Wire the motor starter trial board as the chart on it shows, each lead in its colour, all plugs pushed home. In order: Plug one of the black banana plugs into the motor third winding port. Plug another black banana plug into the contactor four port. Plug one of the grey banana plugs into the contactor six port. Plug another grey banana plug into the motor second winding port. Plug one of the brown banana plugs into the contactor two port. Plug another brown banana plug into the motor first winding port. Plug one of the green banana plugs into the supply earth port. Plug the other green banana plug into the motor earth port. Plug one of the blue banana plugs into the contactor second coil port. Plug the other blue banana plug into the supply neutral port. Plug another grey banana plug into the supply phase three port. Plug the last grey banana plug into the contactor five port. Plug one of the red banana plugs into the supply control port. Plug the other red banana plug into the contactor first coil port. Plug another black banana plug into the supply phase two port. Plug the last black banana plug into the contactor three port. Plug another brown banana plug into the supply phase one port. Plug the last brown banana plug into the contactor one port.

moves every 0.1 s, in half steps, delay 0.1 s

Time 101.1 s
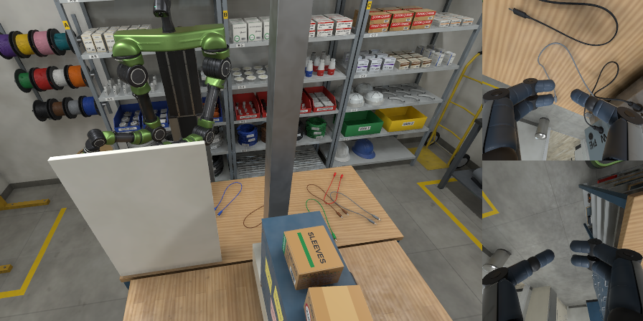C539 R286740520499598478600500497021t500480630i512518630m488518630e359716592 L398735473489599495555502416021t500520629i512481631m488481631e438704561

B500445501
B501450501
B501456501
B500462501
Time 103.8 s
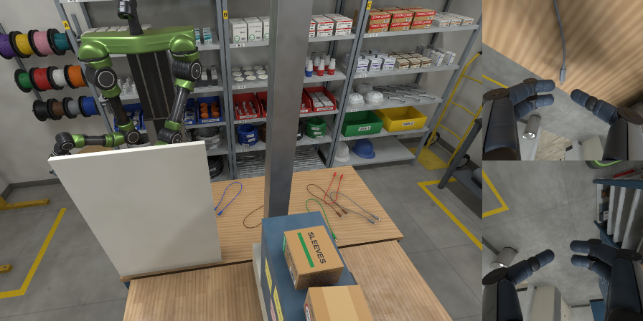C539 R248740514499598478600500497021t500480630i512518630m488518630e320716586 L359761453489599494564502423021t500520629i512481631m488481631e396697545

hold
L500514502
L500530502
L500554504500502500500
L500566504
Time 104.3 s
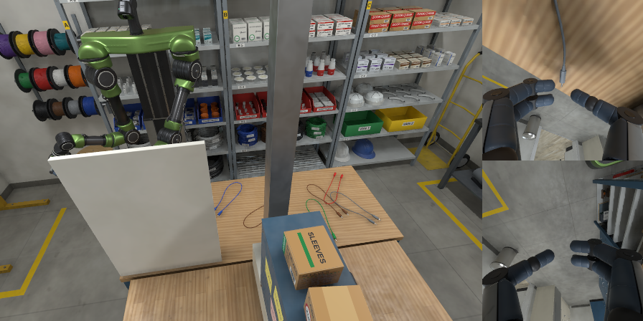C539 R248740514499598478600500497021t500480630i512518630m488518630e320716586 L358764453489599494564502423021t500520629i512481631m488481631e395697545

L500566504500502500500
L500556504
L502544504
L502532504
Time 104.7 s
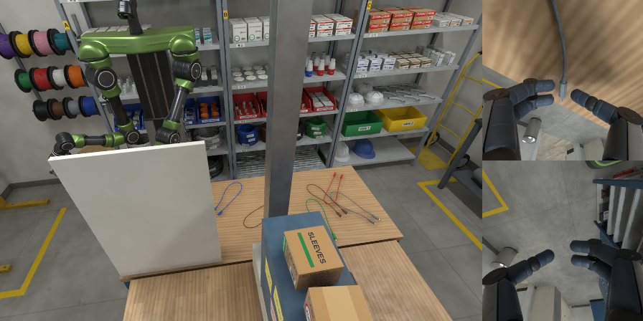C539 R248740513499598478600500497021t500480630i512518630m488518630e320716586 L358774453489599494563502422021t500520629i512481631m488481631e394694543

L502522504
L502514502
hold
Lt500501501
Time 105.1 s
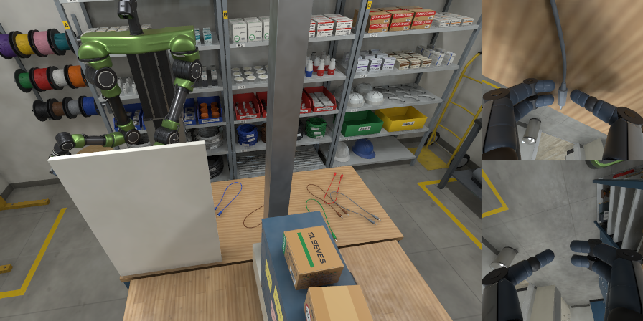C539 R248740514499597478600500497021t500480630i512518630m488518630e320716586 L358778453489599494563502422021t500519628i512482630m488481631e393693541

hold
L502508504500502500500t500501502
hold
Lt500502502
hold
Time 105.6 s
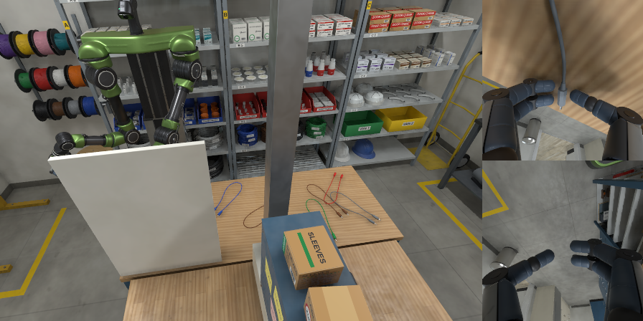C539 R248740514499598478600500498021t500480630i512518630m488518630e320716586 L358778453490599493563501422020t500519628i512482630m488481631e393693541

Lt500497501i500504500m500505500
L500510504
Lt500496501i500504500m500505500
Lt500497501i500504501m500505500
Lt500497502i500504501m500505500
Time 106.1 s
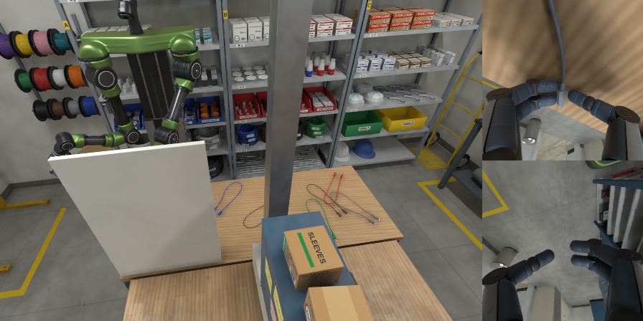C539 R248740514499598478600500498021t500480630i512518630m488518630e320716586 L358778452490599493562501422013t500515628i512485630m488486631e393692540

Lt500497502i500504501m500505500
Lt500502502i500501501m500499500
Lt500498499i500502499m500503498
Lt500493496i500505497m500507496
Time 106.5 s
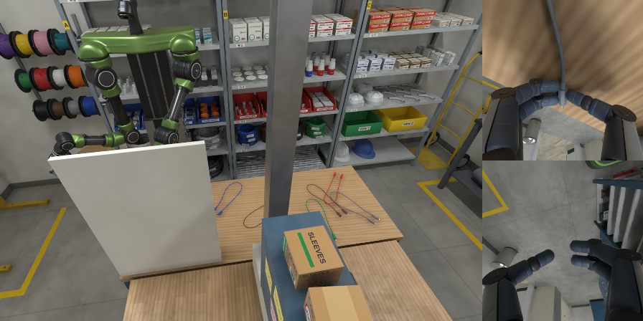C539 R248740514499597478600500497021t500480630i512518630m488518630e320716586 L358778452490599493562501422008t500513629i512488630m488488631e393692540

Lt500489493i500507496m500510494
Lt500490494m500508495
Lt500491495i500507497m500508495
Lm500508496
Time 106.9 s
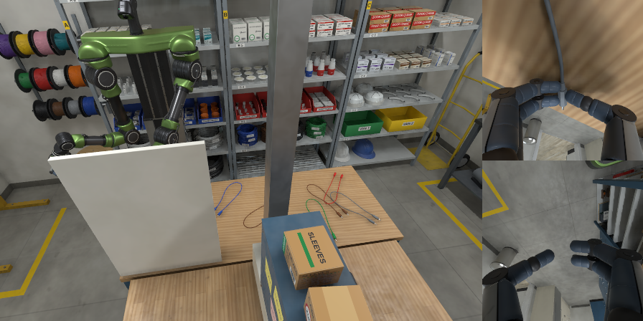C539 R248740514499598478600500497021t500480630i512518630m488518630e320716586 L358779452490599493562501422005t500512627i512489628m488490630e393692540

L504502506
L504496506
L504482506
L502464506500498500500
L502440508500494504500t500495498i500505498m500506497
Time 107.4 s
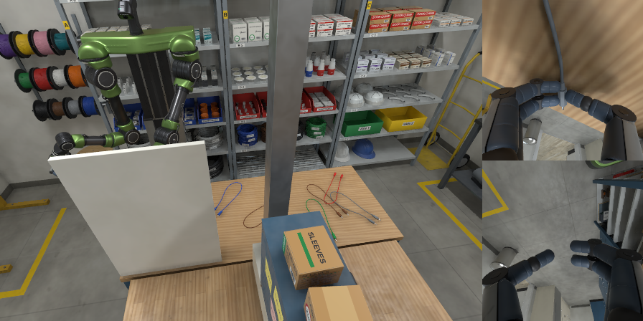C539 R248740513500598478600500497021t500480630i512518630m488518630e320716586 L358778453490599494562502422005t500511627i512489629m488489630e393693541

L504424516500486508500
L511416528502474518500
L515412542507462528500t500493496m500507496
L519412554509452538500t500492495i500506497m500508496
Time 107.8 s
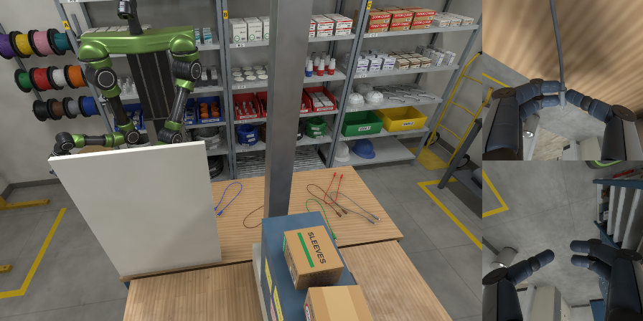C539 R248740514500598478600500497021t500480630i512518630m488518630e320716586 L359767455486599493568504426006t500512627i512489629m488489630e396698546

L521414555513446544500t500491494i500507496m500509495
L527414541515444546500t500491495
L530412517519444550500
L537410477521444551500
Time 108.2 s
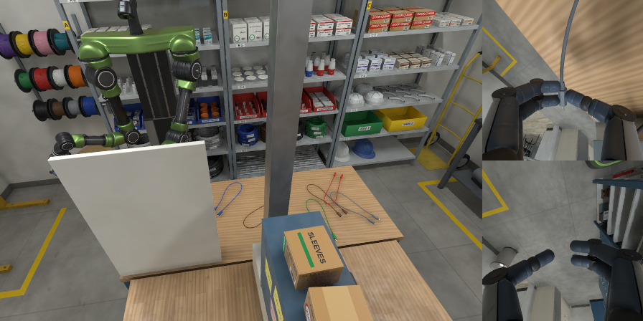C539 R248740514500598478600500498021t500480630i512518630m488518630e320716586 L361752463466593491582526450005t500512627i512489629m488490630e404704554

L542408441521442553500
L546410415521444551500
L546420407521450547500t500494497i500505498m500506497
L540440409517462538500
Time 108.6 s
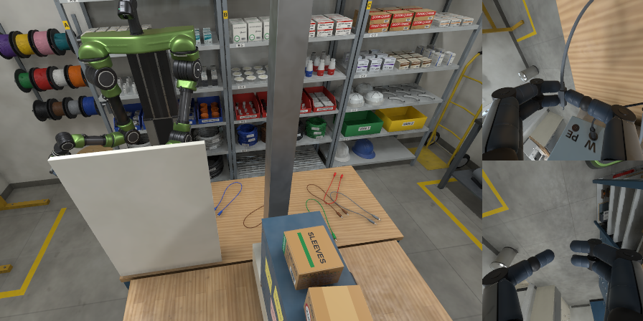C539 R248740514500598478600500497021t500480630i512518630m488518630e320716586 L367737455443581486582555482005t500511627i512489629m488490630e409702547

L532462415511474526500
L522484425506486514500t500494497
L516498434
L511504450m500507497
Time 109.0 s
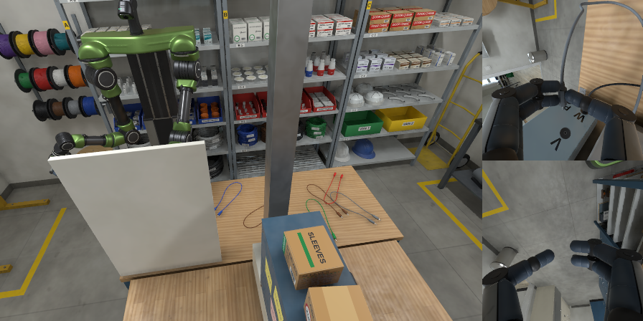C539 R248740513499598478600500497021t500480630i512518630m488518630e320716586 L372730440432571481572569502005t500512627i512489630m488489630e412693534

L507504464t500492496i500506497m500508496
L506502482t500491495i500507496m500509495
Lt500494497i500505498m500506497
Lm500507497
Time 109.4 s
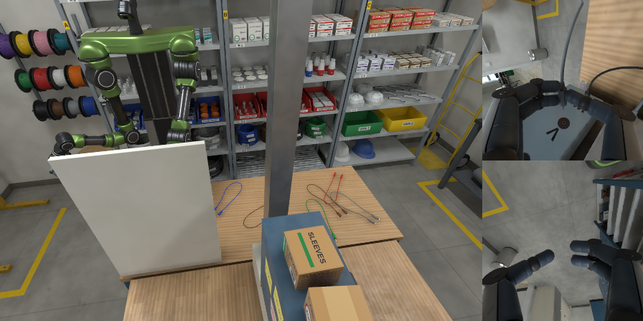C539 R248740513499598478600500497021t500480630i512518630m488518630e320716586 L373730432432571481571570502005t500511627i512489630m488490630e413687528

L502498502498498500500
L500498502
hold
hold
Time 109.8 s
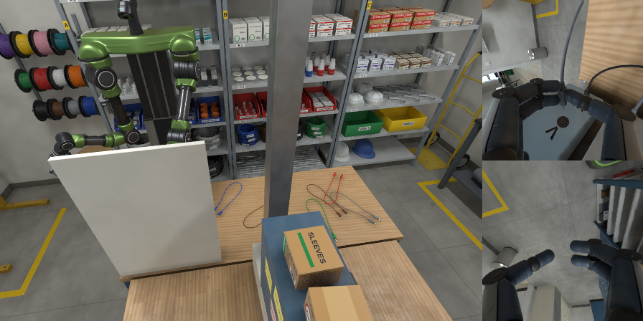C539 R248740514499598478600500497021t500480630i512518630m488518630e320716586 L374730432432570480572570503005t500512628i512489630m488490631e413687528

hold
hold
hold
hold
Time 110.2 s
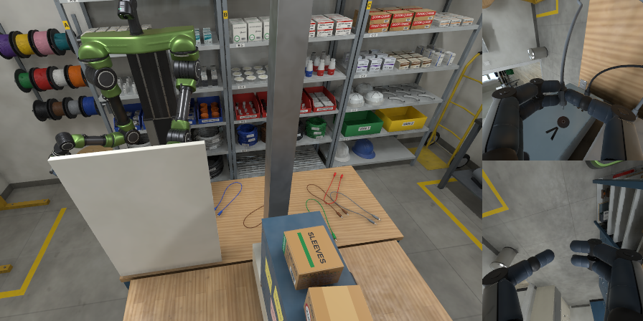C539 R248740513499598478600500497021t500480630i512518630m488518630e320716586 L373730432432570480572570503005t500512628i512489630m488490631e413687528

L506500488492504498500
L509502476486506496500
L511502468486506498500
L509500470
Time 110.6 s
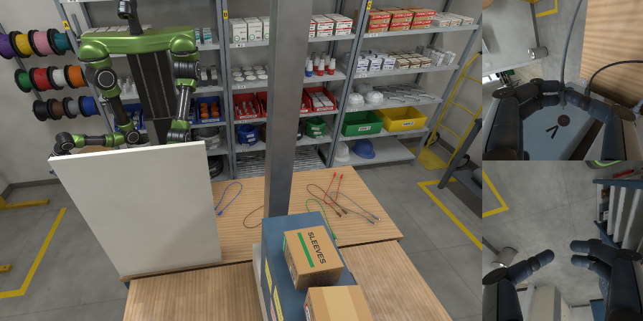C539 R248740514499598478600500497021t500480630i512518630m488518630e320716586 L374731430432570479572569499005t500512628i512489630m488490631e413687528

L507498474496500500500
L505498480
L506498484
L506498486
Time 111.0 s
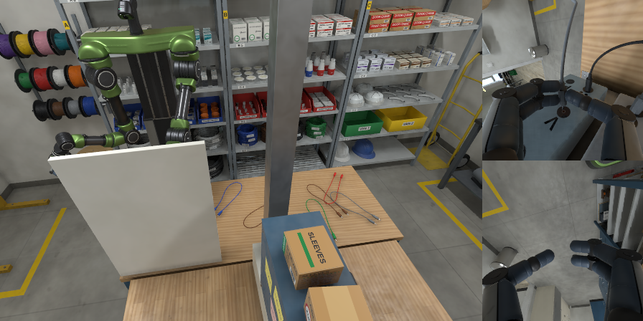C539 R248740513499598478600500497021t500480630i512518630m488518630e320716586 L375731425432570477572569496005t500512628i512489630m488490631e413683524

hold
Lt500493497i500506497m500507496
Lt500492495i500507496m500508495
Lt500491495i500508496m500509495
